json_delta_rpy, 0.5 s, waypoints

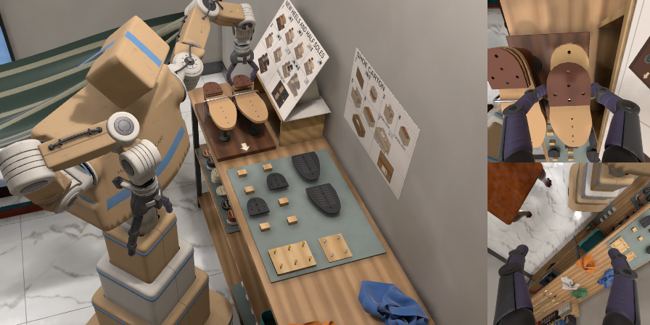R 279 -238 500, 0 0 -100, 0 100 0, 126, tips 0 -74 146, 0 74 147. L -38 731 175, 1 -1 -100, 66 75 0, 67, tips 0 43 146, 0 -41 147. Base. Camera 897 -883 1619, -35 61 -72, 86 51 1

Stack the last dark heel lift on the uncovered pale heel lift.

{"right": {"position": {"x": 0.3, "y": -0.2, "z": -0.1}, "thumb": {"thumb_x": 0.0, "thumb_y": 0.1, "thumb_z": 0.0}, "index": {"index_x": 0.0, "index_y": -0.1, "index_z": 0.0}}, "left": {"position": {"x": -16.5, "y": 19.9, "z": -10.4}, "rotation": {"roll": 0.5, "pitch": 0.3, "yaw": 0.0}, "grip": 0.42, "thumb": {"thumb_x": 0.0, "thumb_y": -3.7, "thumb_z": -0.3}, "index": {"index_x": 0.0, "index_y": 5.5, "index_z": -0.3}}}
